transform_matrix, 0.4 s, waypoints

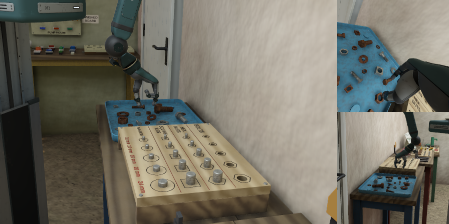R 339 252 118, 4 -4 -100, 71 71 0, 25, tips 15 19 124, 15 74 126, 6 44 74. Base. Camera 817 -826 486, -32 89 -32, 93 36 5
matrix: -0.707 0.706 0.044 0.339 0.704 0.709 -0.045 0.252 -0.063 -0.001 -0.998 0.118; gripper: 0.025; thumb: 0.015 0.019 0.124; index: 0.015 0.074 0.126; middle: 0.006 0.044 0.074
base: 0.000 0.000 0.000

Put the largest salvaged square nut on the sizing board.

matrix: -0.875 0.434 0.214 0.372 0.420 0.901 -0.108 0.333 -0.240 -0.005 -0.971 0.050; gripper: 0.029; thumb: 0.015 0.016 0.124; index: 0.015 0.078 0.126
